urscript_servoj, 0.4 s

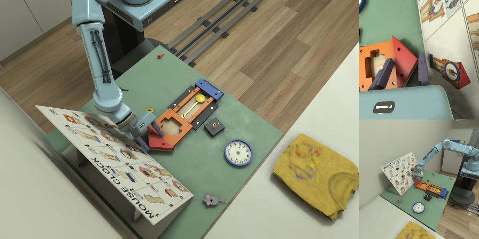R joints 62 67 26 65 -132 -30 -83, 632 -500 800, 77 1 -64, 0 -100 -1, 56. Torso joints 445. Base. Camera 917 -676 1610, -30 35 -89, 74 67 1
servoj([1.0830, 1.1641, 0.4586, 1.1384, -2.2998, -0.5315, -1.4416])
rq_move(58)
set_torso([0.445])
set_base([0.000, 0.000, 0.0000])

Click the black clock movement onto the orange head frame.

servoj([1.0670, 1.1187, 0.4493, 1.1724, -2.2943, -0.5249, -1.4253])
set_base([0.000, 0.000, 0.0003])
